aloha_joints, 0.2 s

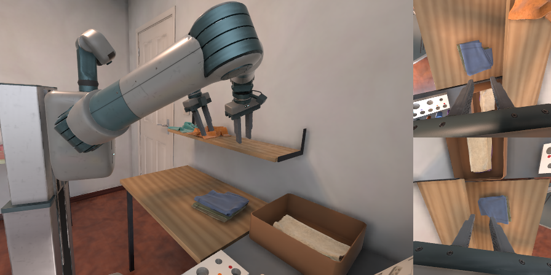R joints 128 46 -113 111 109 -60 -37, 619 -176 420, 31 33 -89, -93 -6 -35, 38. L joints 110 17 -81 116 91 -97 32, 530 -5 422, 38 -2 -93, 85 39 34, 43. Torso joints 682. Base. Camera 173 -858 564, 38 91 -19, 93 -38 4
[1.919, 0.302, -1.415, 2.029, 1.592, -1.699, 0.559, 0.33, 2.228, 0.809, -1.975, 1.933, 1.897, -1.051, -0.643, 0.30, 0.682, 0.000, 0.000, 0.000]

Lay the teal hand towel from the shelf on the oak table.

[1.919, 0.300, -1.415, 2.029, 1.591, -1.698, 0.561, 0.33, 2.229, 0.811, -1.976, 1.935, 1.896, -1.052, -0.643, 0.30, 0.682, -0.033, 0.046, 0.067]
